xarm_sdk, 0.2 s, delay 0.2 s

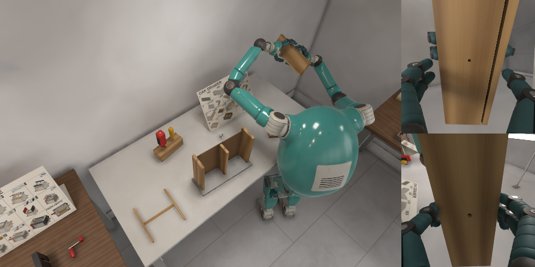R 532 -8 412, -21 88 42, 9 -41 91, 88, tips 0 -54 145, 12 51 147, -12 51 146. L 564 15 422, 19 -88 -43, -10 42 -90, 110, tips 0 64 145, 12 -63 146, -12 -63 147. Base. Camera -720 714 1403, 60 -6 -80, -13 -99 -2
right.set_servo_cartesian([532.2, -7.9, 412.3, 65.3, 0.4, -166.8])
right.set_gripper_position(591)
right.move_thumb(0.0, -53.6, 145.3)
right.move_index(11.5, 51.3, 146.6)
right.move_middle(-11.5, 51.2, 146.4)
left.set_servo_cartesian([564.0, 15.0, 422.1, -115.3, -0.2, -167.6])
left.set_gripper_position(744)
left.move_thumb(0.0, 64.5, 145.3)
left.move_index(11.5, -63.2, 146.4)
left.move_middle(-11.5, -62.9, 146.8)
base.move(0.0, 0.0, 0.0)

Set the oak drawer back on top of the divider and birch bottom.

right.set_servo_cartesian([531.9, -7.8, 413.1, 65.2, 0.5, -166.8])
right.set_gripper_position(492)
right.move_thumb(0.0, -1.7, 132.0)
right.move_index(11.5, 8.4, 138.7)
right.move_middle(-11.5, 8.4, 138.5)
left.set_servo_cartesian([559.0, 40.9, 434.5, -115.3, -0.2, -167.6])
left.set_gripper_position(746)
left.move_thumb(0.0, 64.3, 145.3)
left.move_index(11.5, -63.4, 146.5)
left.move_middle(-11.5, -63.3, 146.7)
